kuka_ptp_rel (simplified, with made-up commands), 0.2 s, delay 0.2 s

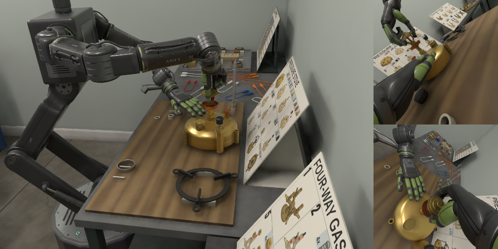R joints 90 50 -87 66 122 -75 -64, 557 -287 177, 0 1 -100, 25 97 1, 39, tips 15 20 124, 23 76 125, 6 73 123, -10 40 63, -21 40 56. L joints 58 10 -88 90 17 -34 47, 466 -181 27, 24 -34 -91, -52 75 -41, 30, tips 55 -104 74, 27 -143 97, 4 -154 101, -18 -145 97, -40 -123 85. Torso joints 381. Base. Camera 493 -1297 601, -2 89 -46, 100 -1 -5

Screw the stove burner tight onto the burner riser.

R: PTP_REL {A1 2.79, A2 2.67, A3 -3.72, A4 8.68, A5 -13.80, A6 6.33, A7 26.96}
R: GRIP(22.9)
R: SET_ring({ring_x 0.1, ring_y -0.1, ring_z -1.6})
R: SET_little({little_x -0.6, little_y 0.1, little_z -1.6})
L: PTP_REL {A1 0.01, A2 0.03, A3 -0.01, A4 -0.03, A5 0.05, A6 0.07, A7 -0.02}
L: GRIP(14.6)
L: SET_middle({middle_x 1.0, middle_y 0.8, middle_z -0.1})
